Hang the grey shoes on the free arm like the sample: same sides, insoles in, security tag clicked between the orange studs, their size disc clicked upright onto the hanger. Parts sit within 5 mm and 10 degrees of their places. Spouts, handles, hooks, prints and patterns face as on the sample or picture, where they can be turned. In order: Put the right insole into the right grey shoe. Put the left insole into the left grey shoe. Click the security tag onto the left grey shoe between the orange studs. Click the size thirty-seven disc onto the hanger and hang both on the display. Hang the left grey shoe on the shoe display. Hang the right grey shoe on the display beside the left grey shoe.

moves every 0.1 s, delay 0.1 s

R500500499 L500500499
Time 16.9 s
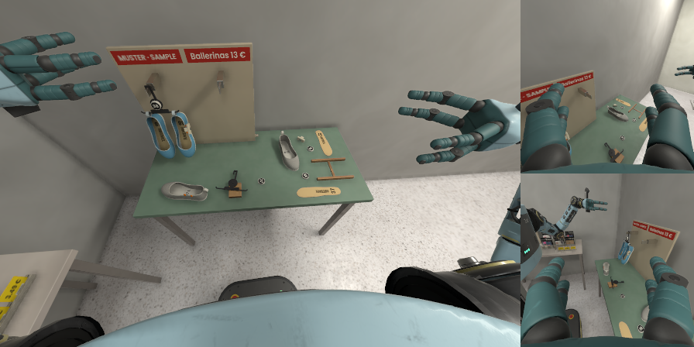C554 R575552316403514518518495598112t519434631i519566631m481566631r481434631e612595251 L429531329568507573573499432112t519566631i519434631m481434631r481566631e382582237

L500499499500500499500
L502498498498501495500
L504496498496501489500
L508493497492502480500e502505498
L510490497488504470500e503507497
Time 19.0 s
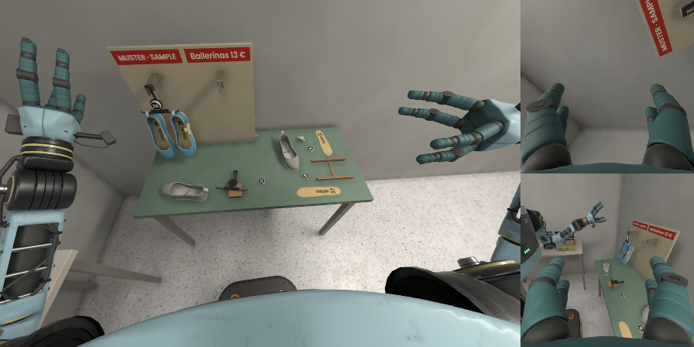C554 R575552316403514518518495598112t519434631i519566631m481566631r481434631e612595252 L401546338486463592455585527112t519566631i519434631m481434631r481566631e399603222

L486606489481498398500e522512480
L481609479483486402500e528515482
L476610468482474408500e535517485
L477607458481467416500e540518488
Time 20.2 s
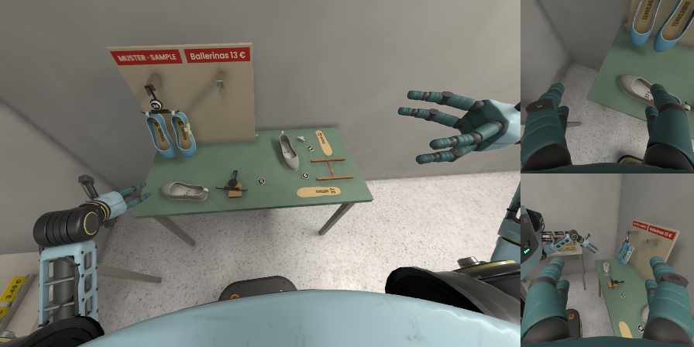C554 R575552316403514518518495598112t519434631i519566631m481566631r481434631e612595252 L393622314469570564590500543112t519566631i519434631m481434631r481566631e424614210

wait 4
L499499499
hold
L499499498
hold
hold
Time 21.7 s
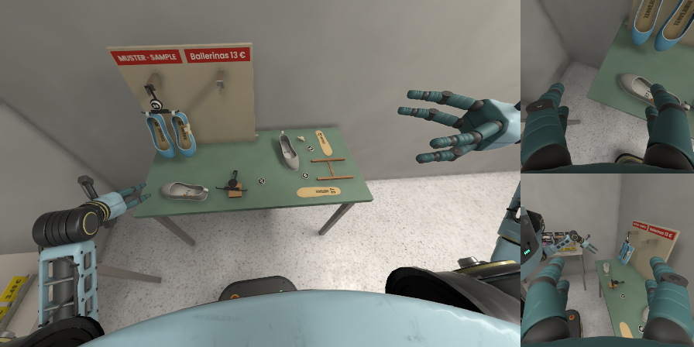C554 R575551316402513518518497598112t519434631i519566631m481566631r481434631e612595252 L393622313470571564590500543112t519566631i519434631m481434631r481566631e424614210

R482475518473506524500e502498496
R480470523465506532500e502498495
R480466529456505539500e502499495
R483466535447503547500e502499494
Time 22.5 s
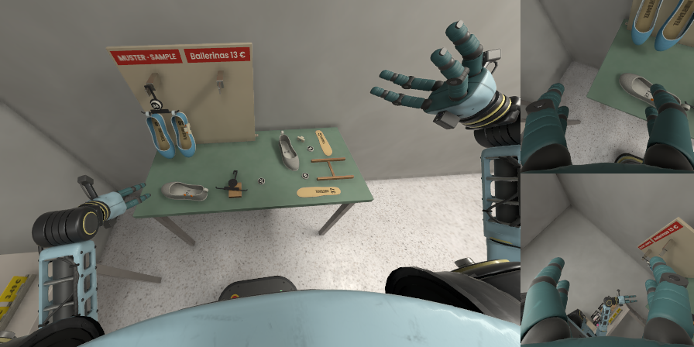C554 R565533334413465536493580560112t519434631i519566631m481566631r481434631e614593250 L393622313470571564590500543112t519566631i519434631m481434631r481566631e424614210

R514527563419493581500
R518552562418494585500
R519577555419498587500
R518599543422503588500e502497490
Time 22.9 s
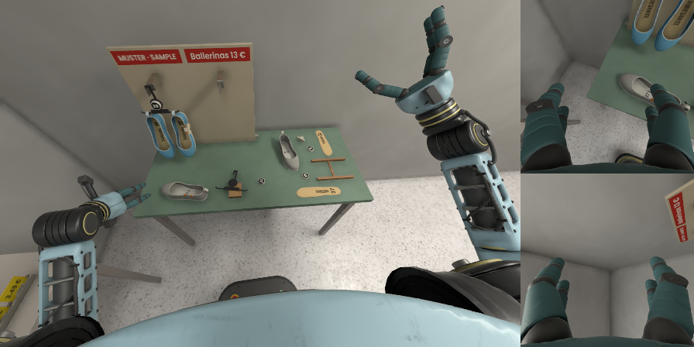C554 R569537354446452569424564485112t519434631i519566631m481566631r481434631e614592247 L393622313470571564590500543112t519566631i519434631m481434631r481566631e424614210

R515617526426510585500e503496491
R511627507431518581500e504494492
R509628487437526573500e505494493
R506623469443531563500e505493494
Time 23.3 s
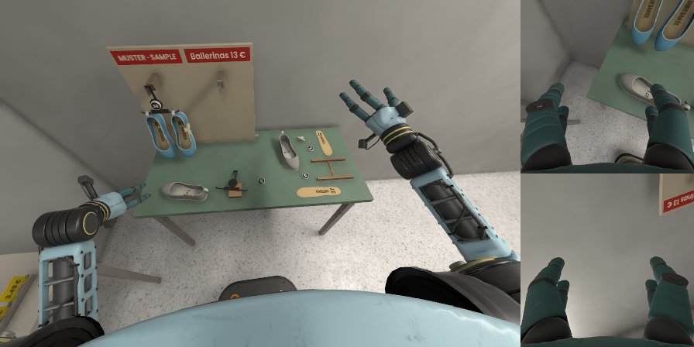C554 R575571367481491598411460479112t519434631i519566631m481566631r481434631e615592244 L393622313470571564590500543112t519566631i519434631m481434631r481566631e424614210

R504612456449533552500e505493495
R502596448455533542500e504494496
R501579447462531532500e503495498
R501561451469527523500e503496499
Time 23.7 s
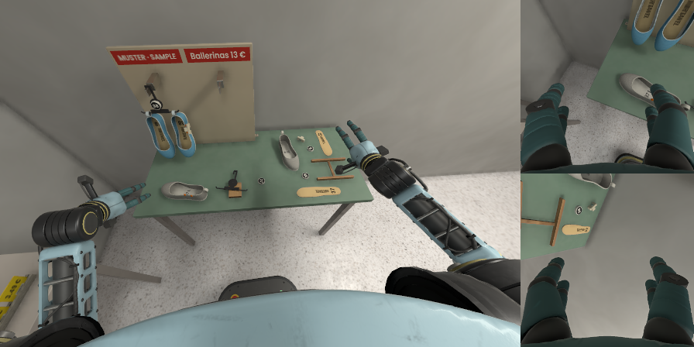C554 R577608356503543590455420540112t519434631i519566631m481566631r481434631e616591241 L393622313470571564590500543112t519566631i519434631m481434631r481566631e424614210

R501544460477521515500e502496500
R501527472485514509500e502497501
R501514484492508504500
R500505493
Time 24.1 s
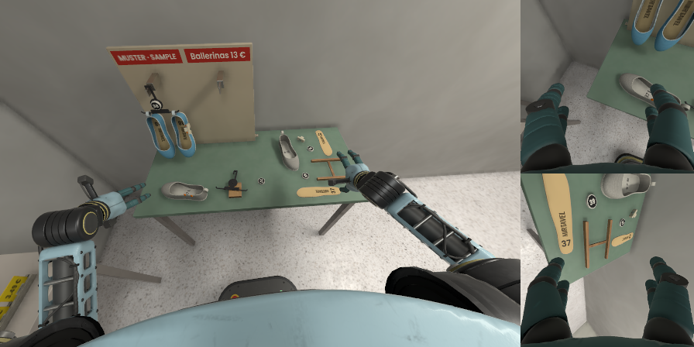C554 R578625342512568572485429569112t519434631i519566631m481566631r481434631e616590241 L393622313470571564590500543112t519566631i519434631m481434631r481566631e424614210

hold
hold
hold
hold
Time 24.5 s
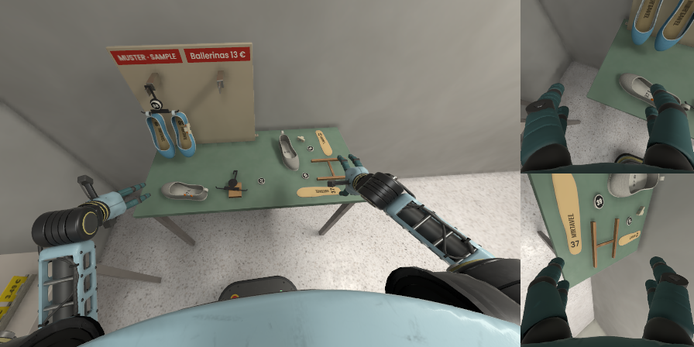C554 R578627341513571570489431572112t519434631i519566631m481566631r481434631e617589241 L393622313470571564590500543112t519566631i519434631m481434631r481566631e424614210

hold
hold
R500499499
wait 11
R500507501498500501500t500512500i500488500m500488500r500512500
R499515503495500501500
R499529506491500502500t500511500i500489500m500489500r500511500
R499540509488500503500t500510499i500490499m500490499r500510499
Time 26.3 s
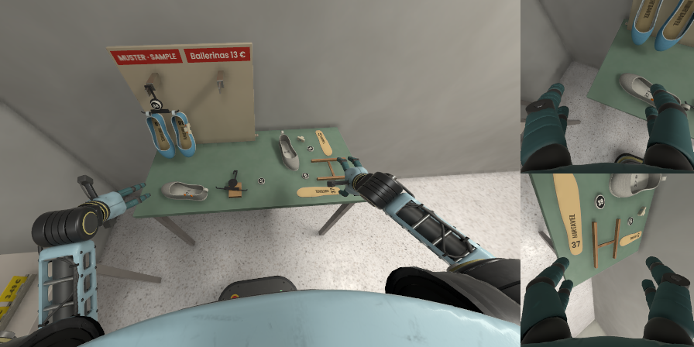C554 R578628341513572568489433573098t519443632i519558632m481558632r481442632e616590242 L393622313470571564590500543112t519566631i519434631m481434631r481566631e424614210

R499550512485500504500t500511498i500489500m500489500r500511500
R499556513483499504500t500511493i500489495m500489495r500511495
R499555513483499504500t500515485i500488488m500488488r500512488
R498550511485499503500t500515483i500483482m500483482r500517482
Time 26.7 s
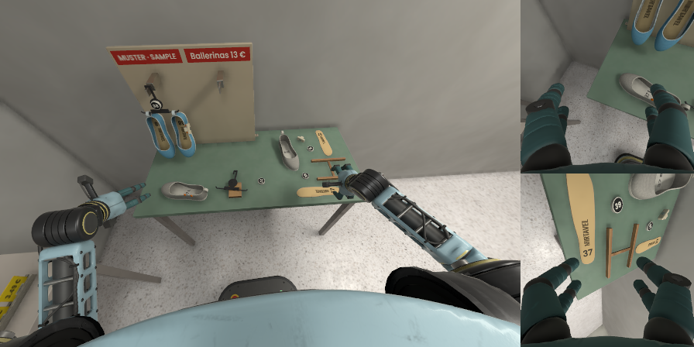C554 R578643344511581557491444582073t519457629i519545631m481545631r481455631e613594248 L393622313470571564590500543112t519566631i519434631m481434631r481566631e424614210

R498538509489500503500t500507496i500491496m500491496r500509496
R498527506492500502500t500506499i500487495m500487495r500513495
R499515503t500502497i500496494m500496494r500504494
R500507501i500499494m500499494r500501494
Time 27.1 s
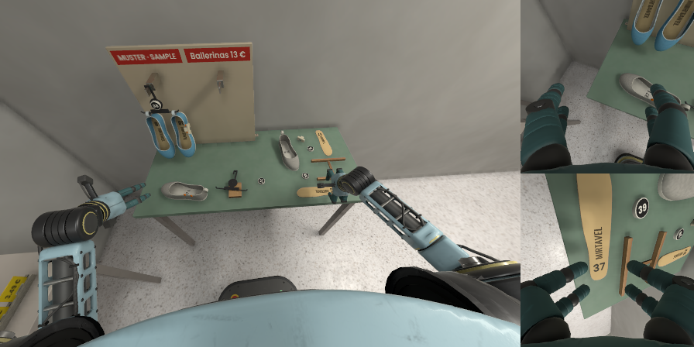C554 R577657347508589545492456589045t519470618i519531620m481531620r481469620e608599255 L393622313470571564590500543112t519566631i519434631m481434631r481566631e424614210

Ri500501495m500501495r500499495
Rt500505497i500494497m500494497r500506497
Rt500500499i500501500m500501500r500499500
Rt500499500i500501499m500501499r500499499
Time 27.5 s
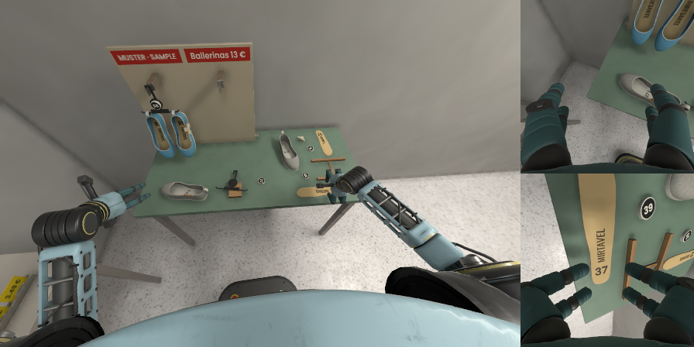C554 R577659348507590543492457590039t519473612i519527613m481527613r481472613e607600256 L393622313470571564590500543112t519566631i519434631m481434631r481566631e424614210

R500500499499500500500
R500502500497500501500
R500504501494500501500
R501507502490500502500
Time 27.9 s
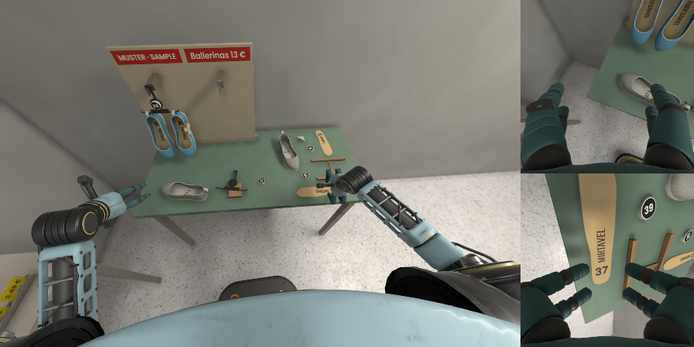C554 R577659348507590542492458590040t519472612i519528613m481528612r481472612e607600256 L393622313470571564590500543112t519566631i519434631m481434631r481566631e424614210

R501510503486500502500
R501513505483500503500
R500515506480500504500
R501516506479500504500
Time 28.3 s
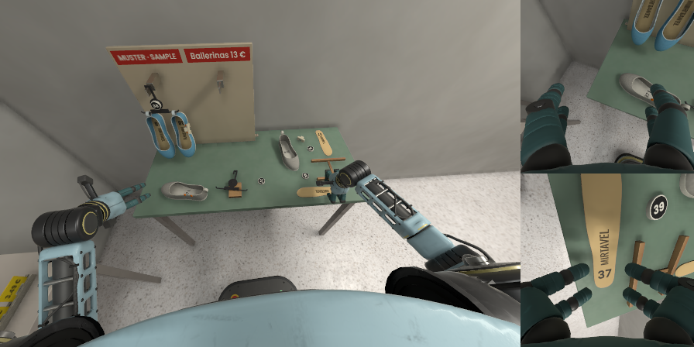C554 R578662348505595531493470595040t519472612i519528612m481528612r481472612e604601262 L393622313470571564590500543112t519566631i519434631m481434631r481566631e424614210

R500516506479500504500
R500517504481500504500
R499517503485499503500
R499518501490499502500
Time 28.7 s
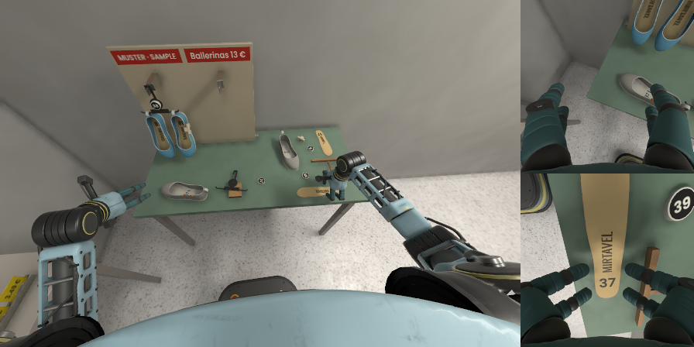C554 R578668350501600508494492599040t519472612i519528612m481528612r481472612e597601272 L393622313470571564590500543112t519566631i519434631m481434631r481566631e424614210

R499516500
R500512499
hold
hold
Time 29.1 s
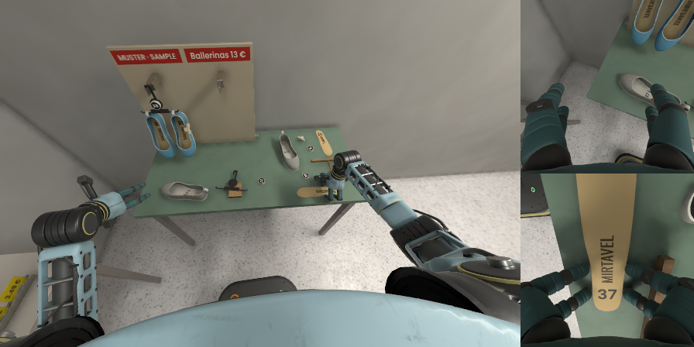C554 R578673350499600500493500600040t519472612i519528612m481528612r481472612e593601277 L393622313470571564590500543112t519566631i519434631m481434631r481566631e424614210

Rm500501501
Rr500499501
Ri500501501
Rt500503498i500497498m500497498r500503498 L500499500
hold
Rt500503498i500497498m500497498r500503498
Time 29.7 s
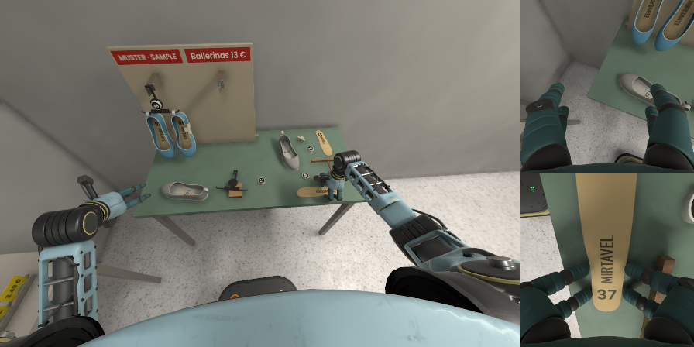C554 R578673351499600500493500600039t519473612i519527612m481527612r481473612e593601278 L393622313470571564590500543112t519566631i519434631m481434631r481566631e425614210

Rt500499500i500500501m500496498r500504498
Ri500501501m500496499r500500501
Rt500501500i500499500m500499500r500501500
Rt500503499i500495498m500498499r500503499
Rt500504498m500497499r500504498
R501500499i500495498m500496498r500505498
R501494499t500504498i500494498m500495498r500505498
R501485499i500493497m500494498r500506498
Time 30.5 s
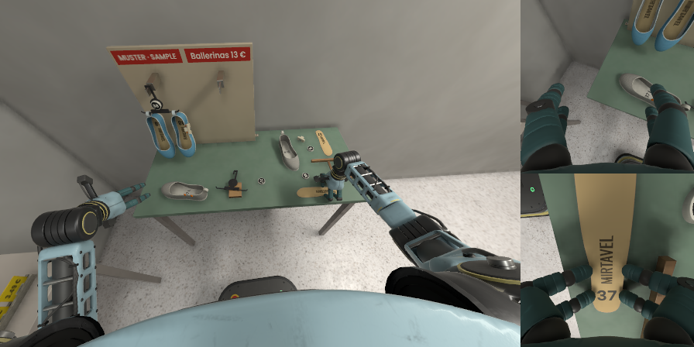C554 R578673350499600500493500600032t519476609i519524609m481522608r481477609e593602277 L393622313470571564590500543112t519566631i519434631m481434631r481566631e424614210

R502476500502496499500t500504497m500493497r500506497
R503471499503491499500t500505498i500492496r500507497
R505473499505485498500t500505497m500492496r500508496
R506478498506481498500t500506497i500491495
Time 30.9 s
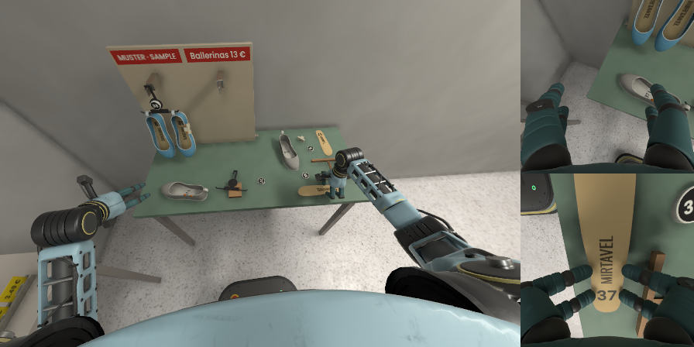C554 R578668350500600501490499599032t519476609i519524609m481522609r481477609e595600276 L393621313470571564590500543112t519566631i519434631m481434631r481566631e424614210

R507483498506478498500
R507486498506477497500
R508486498506476497500
R508486498507477496500
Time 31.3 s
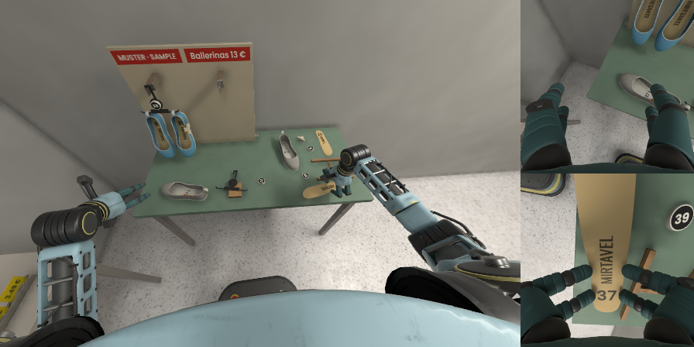C554 R580662350501600508469493595032t519476609i519524609m481522609r481477609e601598273 L393622313470571564590500543112t519566631i519434631m481434631r481566631e424614210

R508486498507477496500
R507486499507477496500
R507486498506477495500
R507486499506477495500
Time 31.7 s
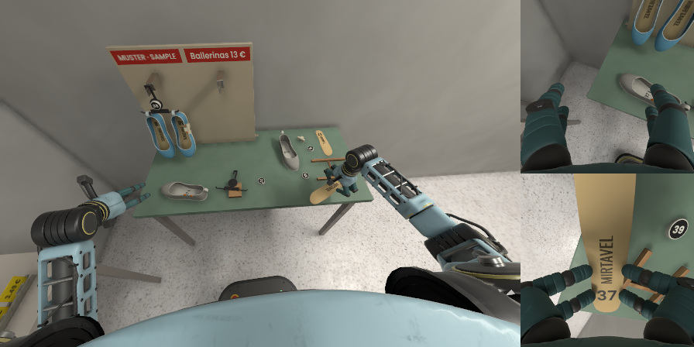C554 R583658350503599516446488583032t519476609i519524609m481522609r481477609e606595270 L393622313470571564590500543112t519566631i519434631m481434631r481566631e424614210

R508487498506477494500
R508486498506477494500
R508486498506477493500
R507486498506477493500
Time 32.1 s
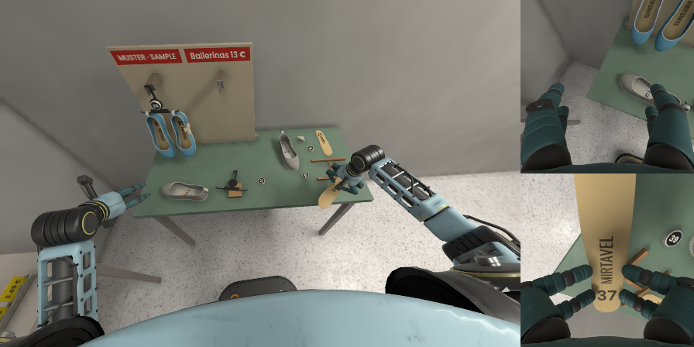C554 R585654350504597523426487566032t519476609i519524609m481522609r481477609e611591267 L393622313470571564590500543112t519566631i519434631m481434631r481566631e424614210

R507486498506477492500
R507487498506478492500
R507486498506478491500
R507487498506478491500
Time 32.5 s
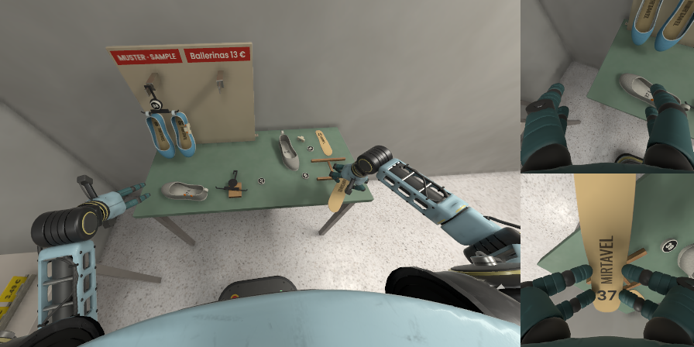C554 R588649350505595530411490545032t519476609i519524609m481522609r481477609e616585264 L393622313470571564590500543112t519566631i519434631m481434631r481566631e424614210

R507487499505480492500
R506489499504483493500
R505491499503487495500
R503493499503490496500
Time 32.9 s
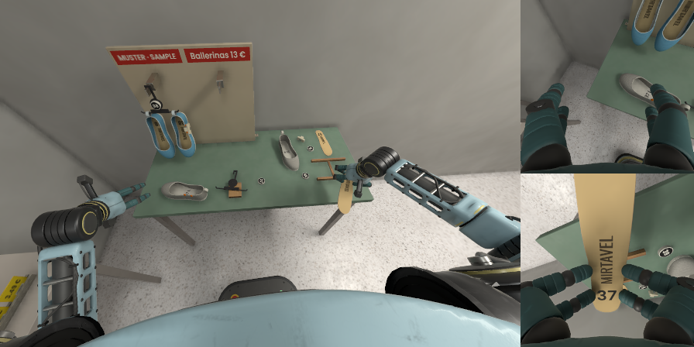C554 R590646350506593537403497524032t519476609i519524609m481522609r481477609e620579262 L393622313470571564590500543112t519566631i519434631m481434631r481566631e424614210

hold
hold
hold
hold
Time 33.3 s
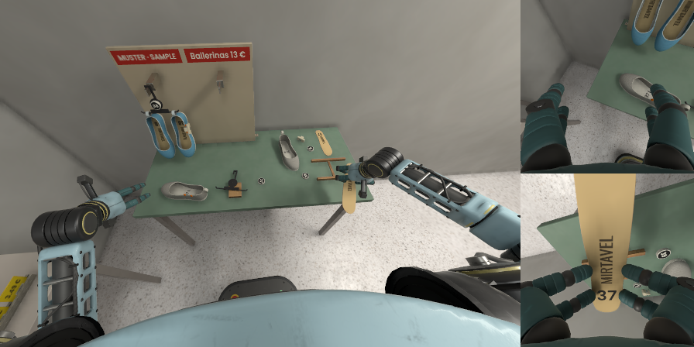C554 R590644350506591540401500515032t519476609i519524609m481522609r481477609e621577261 L393621313470571564590500543112t519566631i519434631m481434631r481566631e424614210

hold
B506496507
Rt500505498m500491495 B516490518
B529482532
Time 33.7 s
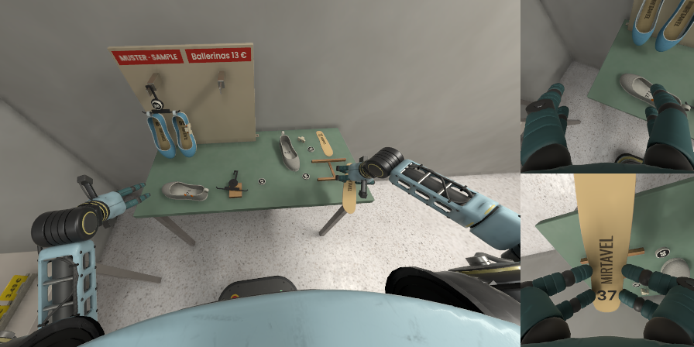C554 R591643351506591540401500515032t519476609i519524609m481522609r481477609e622577261 L393621314470571564590500543112t519566631i519434631m481434631r481566631e424614211

B539476543
B548472552
B554469558
B557468562
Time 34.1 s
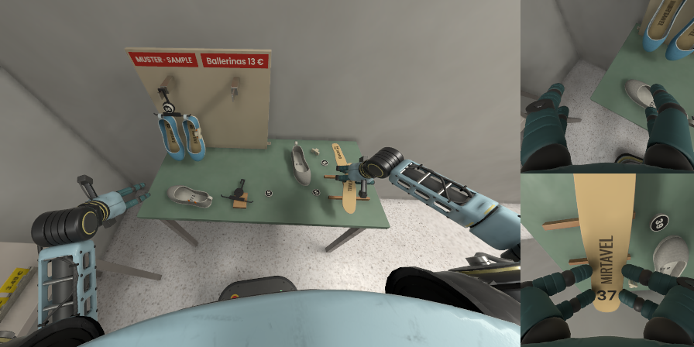C554 R590644350506591540401499515032t519476609i519524609m481522609r481477609e620577256 L393621313470571564590500543112t519566631i519434631m481434631r481566631e422614209

B556468562
B553469559
B548472553
B539477544
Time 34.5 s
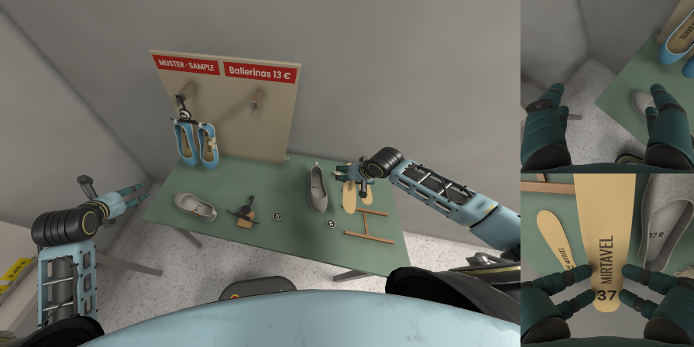C554 R590644350506592540401500515032t519476609i519524609m481522609r481477609e620577256 L393622313470571564590500543112t519566631i519434631m481434631r481566631e422614208

B529483532
B517489519
hold
hold
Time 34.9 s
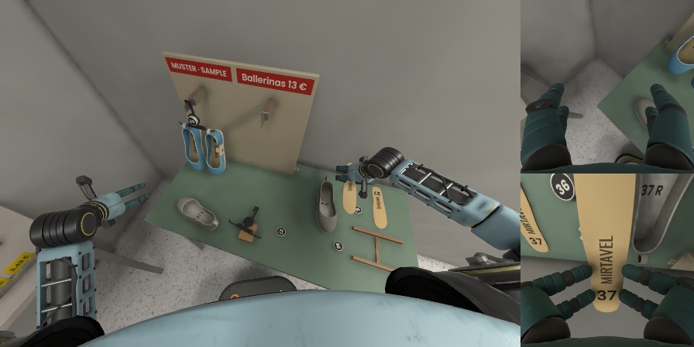C554 R590644349506592540401500515032t519476609i519524609m481522609r481477609e621576259 L393622312470571564590500543112t519566631i519434631m481434631r481566631e424614208

hold
hold
hold
hold
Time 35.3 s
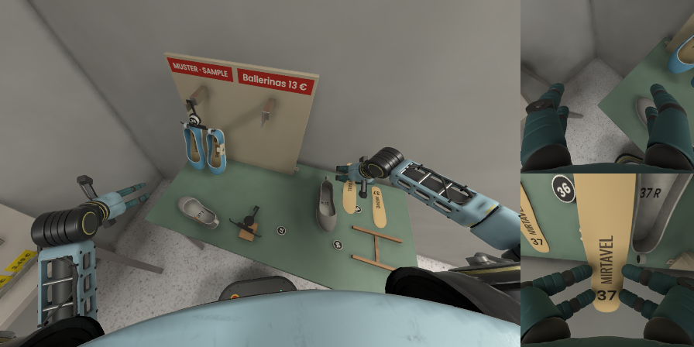C554 R591644350506591540401500515032t519476609i519524609m481522609r481477609e621576262 L393622313470571564590500543112t519566631i519434631m481434631r481566631e424614210

hold
hold
R500499498
hold
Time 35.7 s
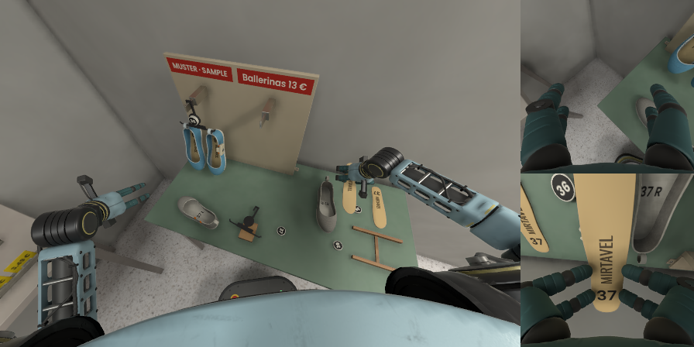C554 R591644350506591540401500515032t519476609i519524609m481522609r481477609e621576262 L393621313470571564590500543112t519566631i519434631m481434631r481566631e424614210

hold
hold
R492500501
R482501504
R469503508501500499500
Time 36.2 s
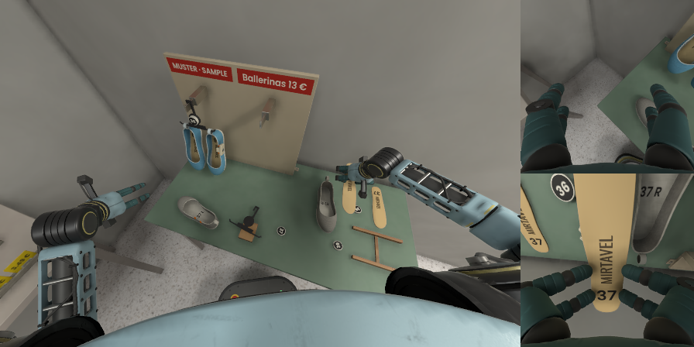C554 R590644350506591540401500515032t519476609i519524609m481522609r481477609e621577261 L393621313470571564590500543112t519566631i519434631m481434631r481566631e424614210

R459505510
R457512507502500499500
R461519500503500499500
R471524489502500499500
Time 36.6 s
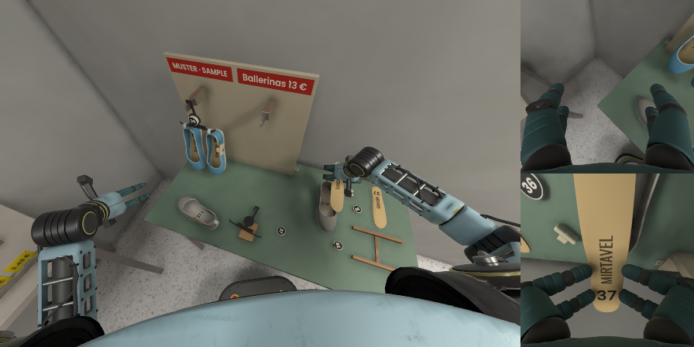C554 R578647353507591541401501515032t519476609i519524609m481522609r481477609e616585265 L393622313470571564590500543112t519566631i519434631m481434631r481566631e424614210

R482525479500500500500
R490522473498500500500
R494519470495500501500
R496517473493500501500
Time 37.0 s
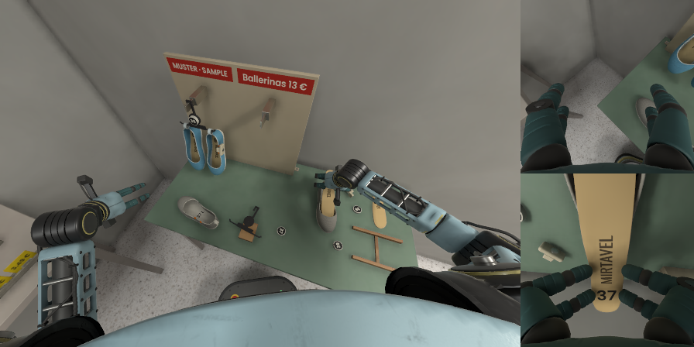C554 R572654347507591541401501515032t519476609i519524609m481522609r481477609e613590264 L393622313470571564590500543112t519566631i519434631m481434631r481566631e424614210

R497515477490500502500
R498513482490500502500
R498510487491500502500
R499506492i500491496m500491494r500509495
